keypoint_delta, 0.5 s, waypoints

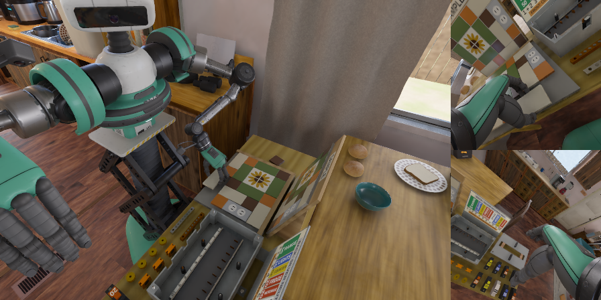R -218 266 163, 0 100 -1, 85 0 -53, 96, tips 15 -12 123, 21 106 124, 4 106 125, -13 107 122, -28 104 102. L -31 712 644, 0 100 1, -84 0 54, 47, tips 16 -16 125, 24 -77 125, 6 -77 125, -10 -42 56, -22 -42 51. Base. Camera 1556, 1 66 75, 100 -2 0

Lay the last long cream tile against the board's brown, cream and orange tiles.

R500499500 L502505498511500496487501511t501486498i499507499m500507498r500500500l501500500 B500500500
